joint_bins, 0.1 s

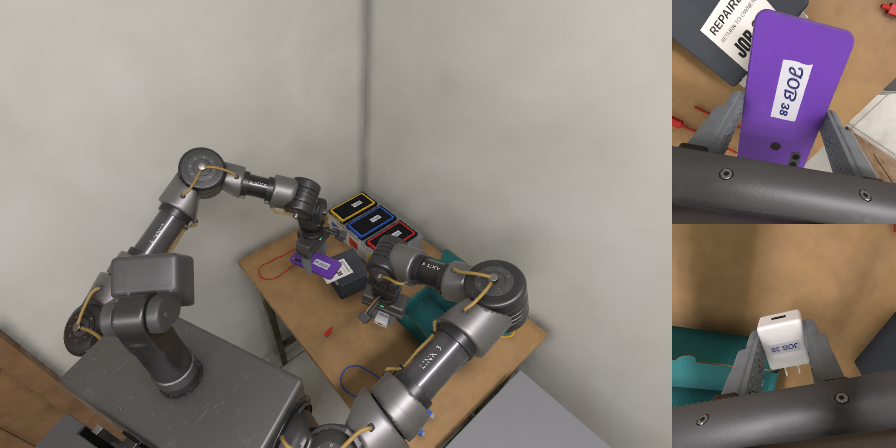R joints 109 28 -111 117 -70 4 -2, 488 -188 100, 10 3 -99, 1 100 3, 35. L joints 116 2 -122 86 -61 29 -100, 558 59 139, -1 0 -100, -100 7 1, 70. Torso joints 663. Base. Camera -64 -352 1018, 63 34 -70, 45 -89 -3

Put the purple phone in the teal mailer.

134 127 123 128 132 132 164 62 129 126 127 124 127 130 129 139 127 128 128 128
